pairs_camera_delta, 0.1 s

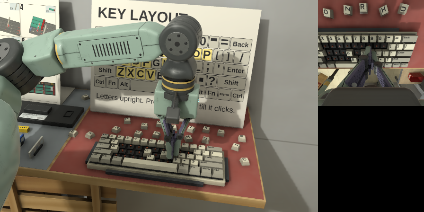R 32 90 696, -3 86 50, 99 11 -12, 0. Camera 474, 4 -86 -50

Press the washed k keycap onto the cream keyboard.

position x=+0 y=+6 z=+4 grip=+1
